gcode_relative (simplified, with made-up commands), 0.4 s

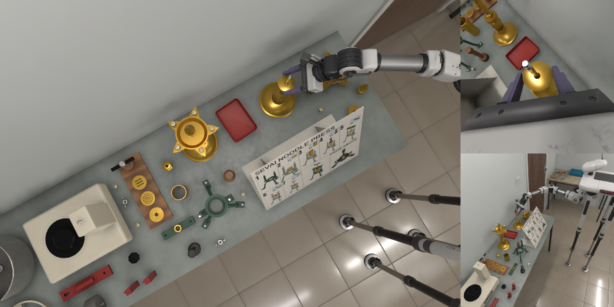R 872 362 997, 29 59 -75, 89 -46 -2, 57. Base. Camera 657 694 2056, 9 -5 -99, -48 -88 0

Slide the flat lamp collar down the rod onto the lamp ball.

G91 G1 X0.6 Y0.8 Z-60.2 A0.0 B0.0 C0.0 S43.9
